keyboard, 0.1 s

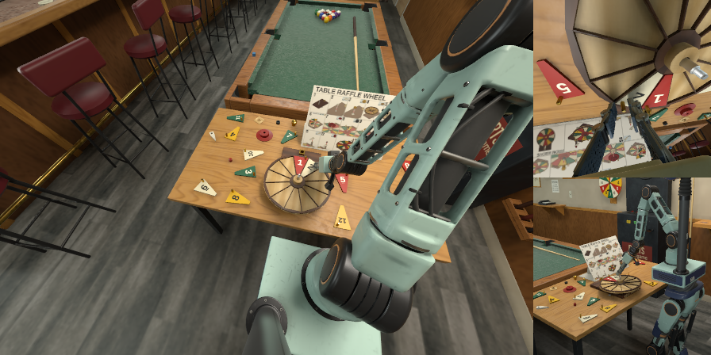R 244 661 461, -2 83 55, -100 -1 -1, 26. Base. Camera 751, 0 86 52, 100 0 0

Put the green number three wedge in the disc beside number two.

> a1 r10 s1
